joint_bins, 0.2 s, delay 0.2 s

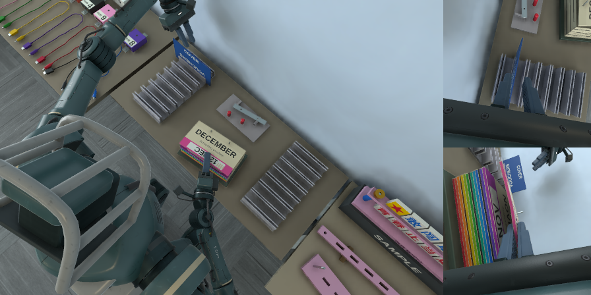R joints 1 36 -54 131 -38 -28 150, 365 -3 860, 77 63 -8, 10 2 100, 5. L joints 83 35 -58 35 94 -101 92, 607 328 946, 0 -50 -87, -100 0 0, 20. Torso joints 327. Base. Camera 161 -211 1807, 26 20 -95, 69 -72 4

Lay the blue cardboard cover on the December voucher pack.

128 128 128 128 128 128 128 50 117 127 130 127 126 137 122 46 128 128 128 128
